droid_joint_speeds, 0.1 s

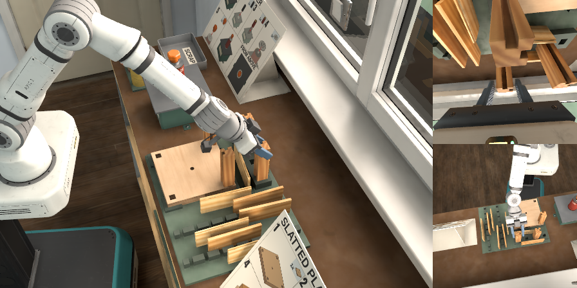R joints 10 33 104 -110 -17 92, 718 -50 155, 62 17 -77, -26 97 1, 44. Torso joints 465. Camera 553 -933 1138, 3 68 -73, 100 -6 -2

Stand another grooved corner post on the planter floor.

[0.00, 0.10, 0.03, 0.45, 0.03, -0.46, 0.60, 0.000]
